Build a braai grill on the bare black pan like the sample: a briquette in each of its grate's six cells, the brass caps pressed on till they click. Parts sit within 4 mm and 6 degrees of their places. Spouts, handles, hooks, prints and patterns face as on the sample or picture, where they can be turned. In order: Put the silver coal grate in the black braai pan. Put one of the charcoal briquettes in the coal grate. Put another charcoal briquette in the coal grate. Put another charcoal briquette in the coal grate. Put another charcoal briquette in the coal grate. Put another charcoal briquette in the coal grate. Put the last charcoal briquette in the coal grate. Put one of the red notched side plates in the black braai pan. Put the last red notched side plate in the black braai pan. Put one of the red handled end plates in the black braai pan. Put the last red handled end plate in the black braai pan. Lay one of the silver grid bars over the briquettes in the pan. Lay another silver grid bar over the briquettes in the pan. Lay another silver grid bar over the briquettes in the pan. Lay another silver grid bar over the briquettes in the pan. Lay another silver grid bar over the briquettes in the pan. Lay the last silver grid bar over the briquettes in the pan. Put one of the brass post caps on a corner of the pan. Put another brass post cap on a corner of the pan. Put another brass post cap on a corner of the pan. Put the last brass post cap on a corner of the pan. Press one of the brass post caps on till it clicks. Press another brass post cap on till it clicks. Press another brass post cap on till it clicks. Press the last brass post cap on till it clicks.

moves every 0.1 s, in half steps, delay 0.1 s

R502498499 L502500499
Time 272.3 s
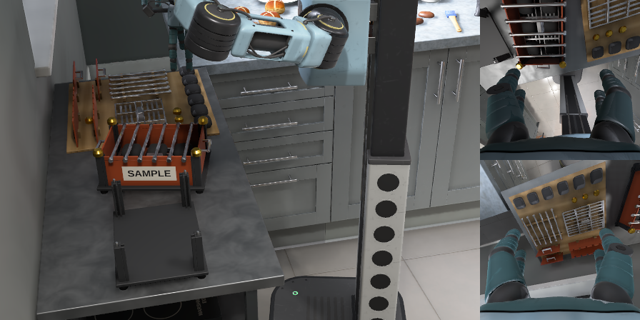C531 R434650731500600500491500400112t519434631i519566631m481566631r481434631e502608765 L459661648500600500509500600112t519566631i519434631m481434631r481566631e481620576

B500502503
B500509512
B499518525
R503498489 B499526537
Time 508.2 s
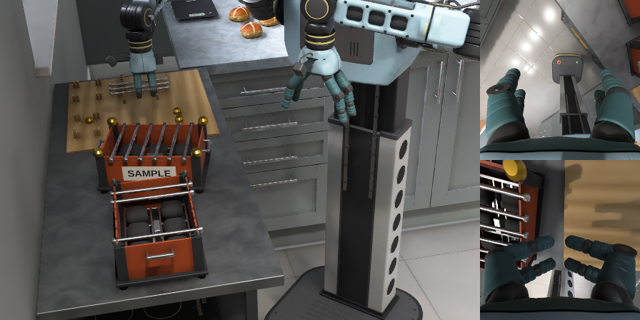C531 R428702678502600491482509598012t519486609i519514609m481514609r481486609e469622744 L532661574500600500417500556112t519566631i519434631m481434631r481566631e606619558

R482528640496500500500e566482533
R482530640496498500500
R482532640496498500500
R482532640496500500500
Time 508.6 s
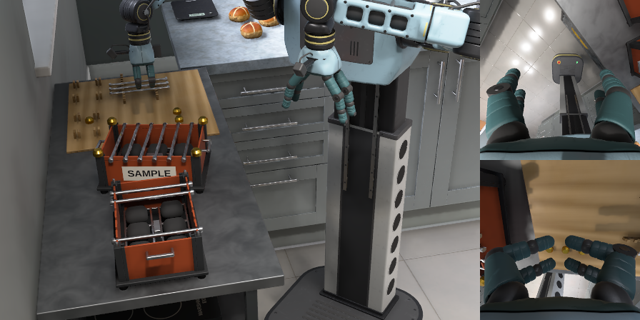C531 R425706698502599488482513598012t519486609i519514609m481514609r481486609e477619749 L532661574500600500417500556112t519566631i519434631m481434631r481566631e606620558

R482532640496500500500
R482532640496500500500
R482534640496500500500e514532515
R482534640496500500500e505540513
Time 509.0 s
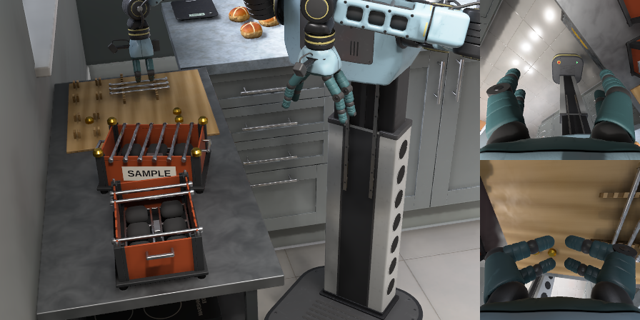C531 R420712724503599484482517597012t519486609i519514609m481514609r481486609e484622752 L532661574500600500417500556112t519566631i519434631m481434631r481566631e606620558

R482534640496498500500e498544510
R482532637496498500500e485550506
R484530627497498499500e478550500
R485528616497500499500e471554497
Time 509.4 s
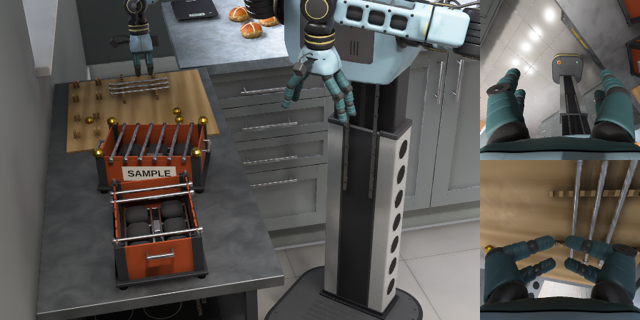C531 R417718744503598480482520596012t519486609i519514609m481514609r481486609e483628754 L532661574500600500417500556112t519566631i519434631m481434631r481566631e606619558

R489530584e472546494
R493528553500500500500e476532492
R498520526
hold
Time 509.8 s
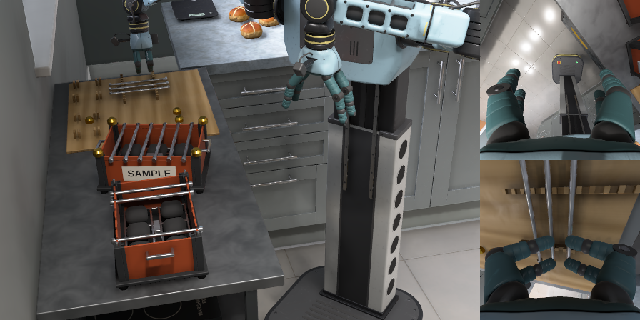C531 R415723760504597478482522596012t519486609i519514609m481514609r481486609e479636753 L532661574500600500417500556112t519566631i519434631m481434631r481566631e606620558

hold
hold
hold
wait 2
R501498497
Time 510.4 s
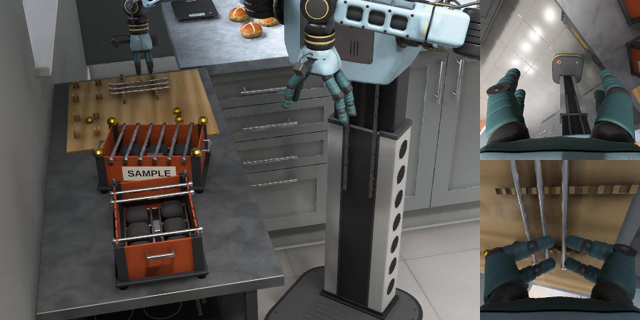C531 R415724761504598479482522596012t519486609i519514609m481514609r481486609e478637753 L532661574500600500417500556112t519566631i519434631m481434631r481566631e606619558

hold
R504498498
hold
hold
hold
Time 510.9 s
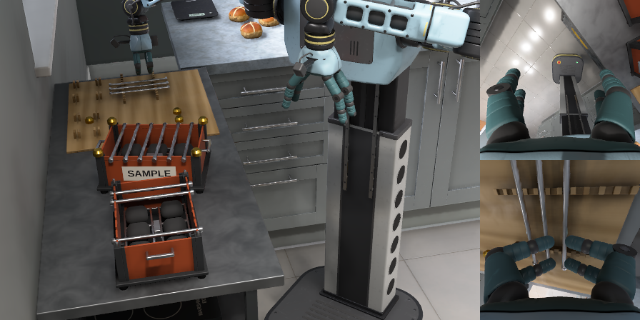C531 R415724761504598479482522596012t519486609i519514609m481514609r481486609e478637753 L532661574500600500417500556112t519566631i519434631m481434631r481566631e606619558

R493508499
R486518498
R485528497
R492536497
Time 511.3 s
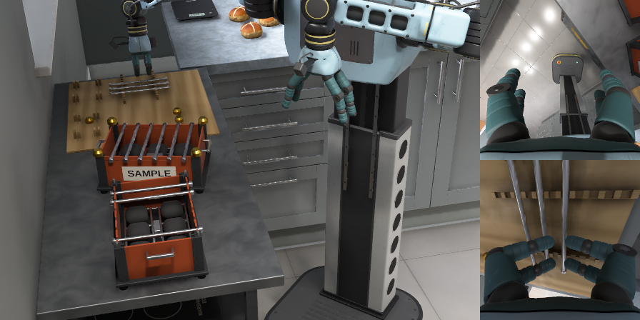C531 R413726761504598478482522596012t519486609i519514609m481514609r481486609e477638752 L532661574500600500417500556112t519566631i519434631m481434631r481566631e606619558

R497536499
R503530501
R503518501
hold
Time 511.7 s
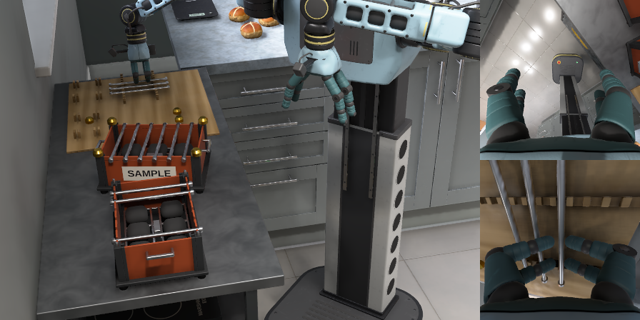C531 R412732761504598479482522596012t519486609i519514609m481514609r481486609e474642750 L532661574500600500417500556112t519566631i519434631m481434631r481566631e606619558

hold
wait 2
Rt500505500i500495500m500495500r500505500
hold
Rt500505500i500495500m500495500r500505500
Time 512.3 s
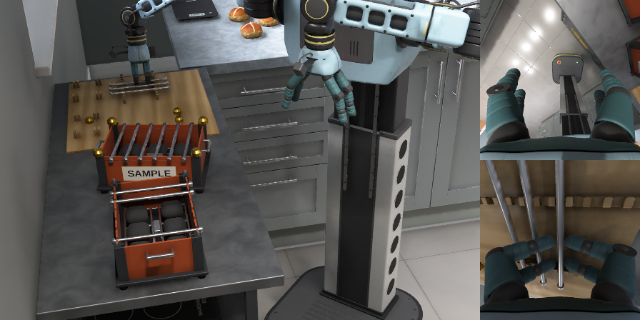C531 R412733761504598479482522596008t519488609i519512609m481512609r481488609e473642750 L532661574500600500417500556112t519566631i519434631m481434631r481566631e606619558

Rt500501500r500505500
Rt500504496i500494495m500494495r500506495
Rt500508493i500487489m500488489r500512489
Rt500511490i500483484m500483484r500516484
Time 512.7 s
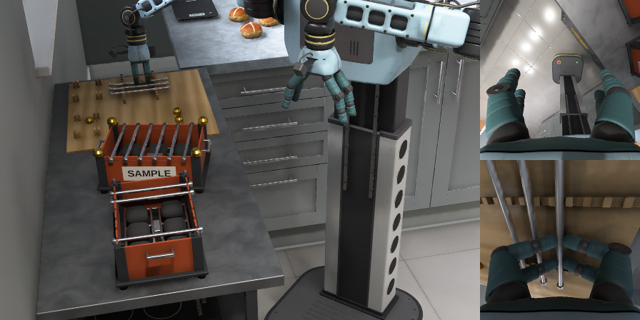C531 R412733761504598479482522596004t519490609i519510610m481510610r481490610e473642750 L532661574500600500417500556112t519566631i519434631m481434631r481566631e606619558

Rt500510492i500484486r500515487
R503490501i500485487m500485487
R503480501
R504466500
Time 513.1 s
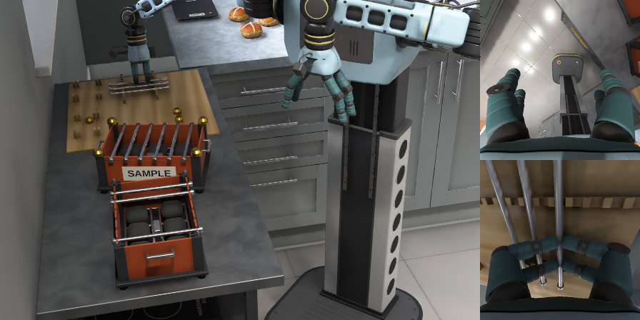C531 R412733761504598479482522596000t519492607i519508608m481508608r481492607e473642750 L532661574500600500417500556112t519566631i519434631m481434631r481566631e606619558

R504454498t500508494i500487489m500487489r500513489
R504452500
R503458501
R503470501
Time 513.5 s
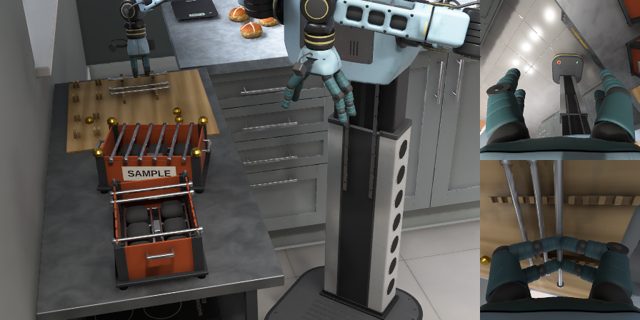C531 R412726761504598479482521596000t519493607i519507607m481507607r481493607e476638752 L532661574500600500417500556112t519566631i519434631m481434631r481566631e606619558

hold
hold
R503496501
hold
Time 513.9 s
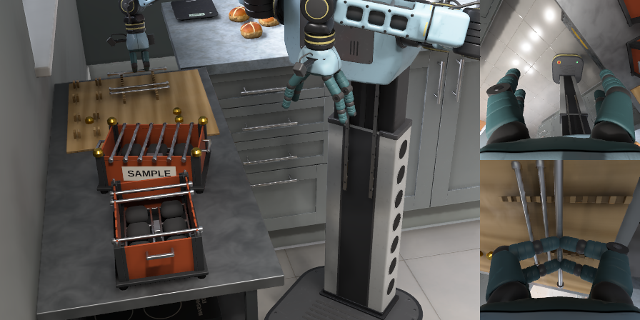C531 R412723761504598479482522596000t519493607i519507607m481507607r481493607e476637752 L532661574500600500417500556112t519566631i519434631m481434631r481566631e606619558

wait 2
B501501501
B508506507
B519516517
B528525526
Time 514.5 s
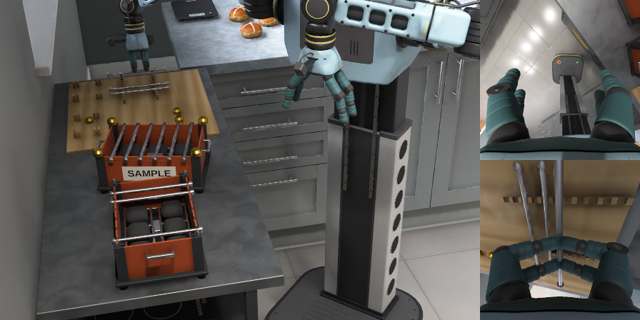C531 R411723757504597478480522595000t519493607i519507607m481507607r481493607e475637745 L534661573500600499417500555112t519566631i519434631m481434631r481566631e609620554

B531527528
B527522524
B515512513
hold
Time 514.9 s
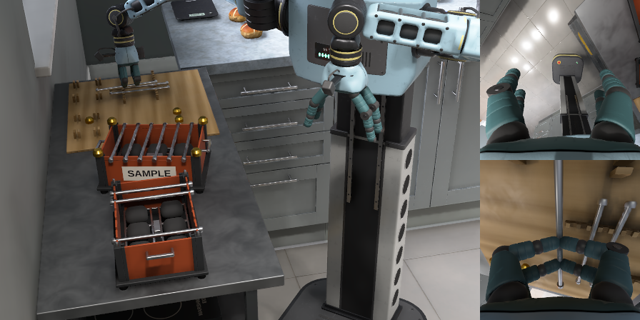C531 R408722728506598480474521594000t519493607i519507607m481507607r481493607e472636727 L543662552500600501413499549112t519566631i519434631m481434631r481566631e618620545

hold
hold
hold
hold
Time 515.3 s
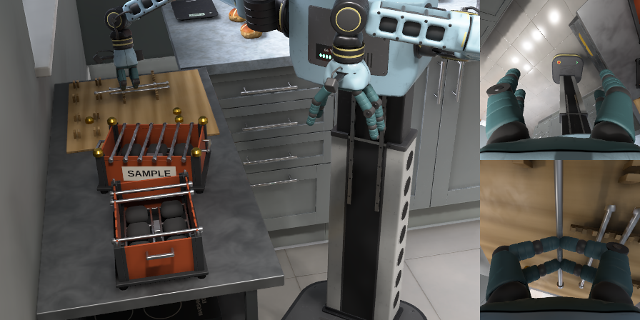C531 R407724730506597478473523594000t519493607i519507607m481507607r481493607e472637725 L543660556500600499413501549112t519566631i519434631m481434631r481566631e618619544

hold
hold
hold
hold
